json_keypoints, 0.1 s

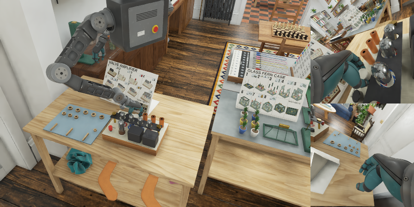R 378 76 1054, 0 -1 -100, -17 99 -1, 34, tips 15 22 125, 24 72 126, 7 71 126, -10 40 66. L -169 157 905, -2 -1 -100, 29 96 -2, 30, tips 15 -22 124, 24 -68 125, 7 -68 125, -10 -43 56. Base. Camera -1074 827 1936, 57 -53 -63, -66 -75 3
{"right": {"points": [378.0, 77.3, 1174.1, 382.7, 49.7, 1054.3, 373.4, 103.0, 1053.9], "thumb": [14.7, 22.5, 124.5], "index": [23.9, 71.6, 125.8], "middle": [6.5, 71.4, 125.6], "ring": [-9.8, 40.1, 65.5]}, "left": {"points": [-166.4, 158.0, 1024.7, -161.6, 180.7, 904.3, -176.3, 132.5, 905.2], "thumb": [15.5, -22.3, 124.3], "index": [23.5, -67.6, 125.3], "middle": [7.1, -67.8, 125.1], "ring": [-10.0, -43.1, 56.0]}, "base": [0.0, 0.0, 0.000]}

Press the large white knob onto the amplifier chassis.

{"right": {"points": [378.0, 77.2, 1174.1, 382.6, 49.7, 1054.3, 373.4, 102.9, 1053.9], "thumb": [14.3, 21.9, 124.5], "index": [23.8, 71.8, 125.7], "middle": [6.6, 71.5, 125.6], "ring": [-9.8, 40.5, 65.5]}, "left": {"points": [-166.4, 158.1, 1020.1, -163.8, 173.7, 899.8, -174.1, 139.9, 900.4], "thumb": [17.6, -46.5, 117.3], "index": [21.7, -56.5, 122.3], "middle": [6.6, -56.0, 120.4], "ring": [-10.0, -43.2, 56.0]}}
